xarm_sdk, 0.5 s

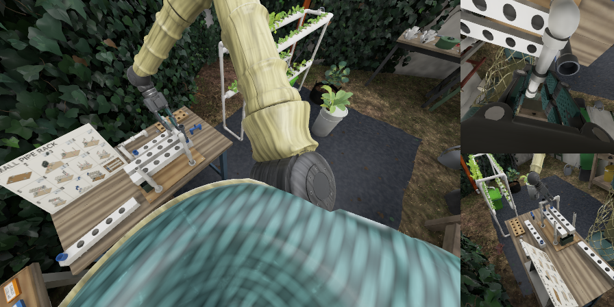R 661 -311 297, -50 6 -86, -13 -99 0, 28. Base. Camera 92 -57 853, 34 -44 -83, -80 -60 0
arm.set_servo_cartesian([661.1, -311.0, 296.7, 180.0, 30.3, -7.3])
arm.set_gripper_position(212)
base.move(0.0, 0.0, 0.0)

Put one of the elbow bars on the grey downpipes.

arm.set_servo_cartesian([661.2, -312.1, 296.3, 179.9, 30.3, -7.3])
arm.set_gripper_position(326)
